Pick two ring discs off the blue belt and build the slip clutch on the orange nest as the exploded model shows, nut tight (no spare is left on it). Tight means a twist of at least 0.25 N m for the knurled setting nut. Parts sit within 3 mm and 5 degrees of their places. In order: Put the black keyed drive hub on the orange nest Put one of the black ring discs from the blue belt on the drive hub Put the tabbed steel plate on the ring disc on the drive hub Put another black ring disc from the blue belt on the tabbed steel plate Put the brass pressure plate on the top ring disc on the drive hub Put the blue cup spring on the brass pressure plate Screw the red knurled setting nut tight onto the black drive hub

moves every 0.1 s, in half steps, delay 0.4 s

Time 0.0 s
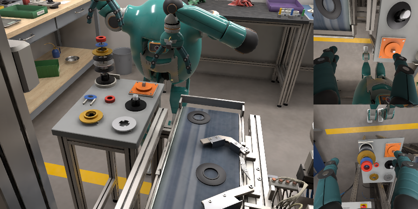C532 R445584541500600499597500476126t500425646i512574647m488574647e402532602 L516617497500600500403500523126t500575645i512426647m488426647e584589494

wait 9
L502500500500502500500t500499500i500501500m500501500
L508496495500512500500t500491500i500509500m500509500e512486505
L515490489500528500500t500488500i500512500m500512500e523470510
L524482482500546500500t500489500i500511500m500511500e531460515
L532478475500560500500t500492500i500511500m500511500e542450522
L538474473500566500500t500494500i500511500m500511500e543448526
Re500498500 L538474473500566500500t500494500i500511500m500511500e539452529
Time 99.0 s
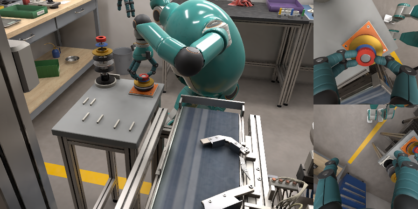C532 R461584589499600500548500412126t500425646i512574647m488574647e477532662 L487636511500600499590501544034t500526629i512475631m488476630e528591450

L498500504500546500500
L498500504502538500500
L498500504502532500500
L498500502500520498500
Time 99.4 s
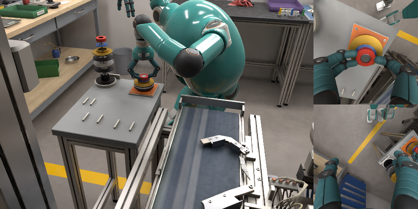C532 R461584589499600500548500412126t500425646i512574647m488574647e477532662 L487636511499600499600501500034t500526629i512475631m488476630e528593450

hold
hold
L498500500500488500500e504490498
L498500500500476500500
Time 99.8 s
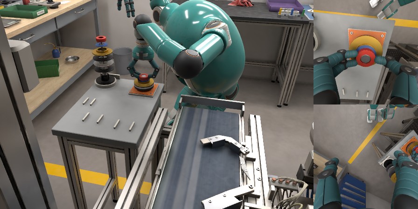C532 R461584589499600499548500412126t500425646i512574647m488574647e477532662 L487636511500600500598500479034t500527630i512476630m488475631e527594451

L498500500500482500500
hold
hold
Lt500488495i500508497m500510496
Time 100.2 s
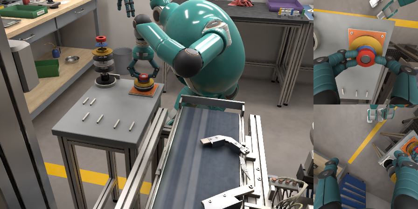C532 R461584589499600499548500412126t500425646i512574647m488574647e477531662 L487636511499600499599500487034t500527630i512476630m488475631e527592451

Lt500496499i500503499m500504499
Lt500501500i500499500m500499500
Lt500502500i500498500m500498500
Lt500503500i500496500m500496500
Lt500504500i500495500m500496500
Lt500508503i500492502m500493502
Lt500505502
Lm500496502
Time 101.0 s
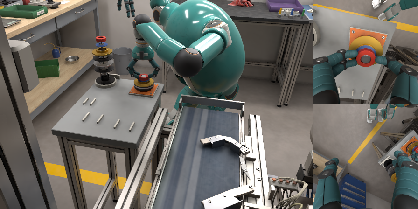C532 R461584589499600500548500412126t500425646i512574647m488574647e477532662 L487636511500600499600500490038t500529630i512475631m488474631e527592451

Li500498501
L500498500t500499500
L500488500
L500470498
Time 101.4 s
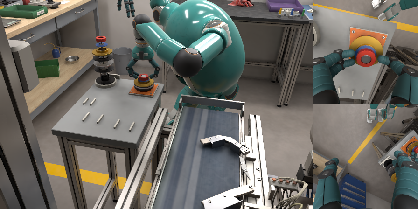C532 R461584589499600499548500412126t500425646i512574647m488574647e477532662 L487636511500600499600500490052t500536632i512467632m488467633e527592451

L501444494e508452499
L503424490e518434496
L508416473e532432495
L512420457e549440492
